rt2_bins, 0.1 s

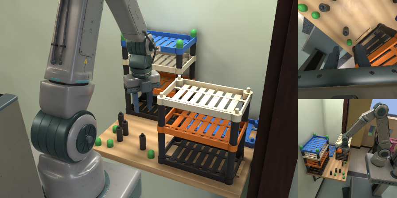R 423 -20 935, 0 0 -100, 68 -73 0, 35. Base. Camera -438 -396 1473, 81 33 -47, 37 -93 -3

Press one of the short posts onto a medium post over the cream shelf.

0 128 129 112 128 128 121 173 128 128 128
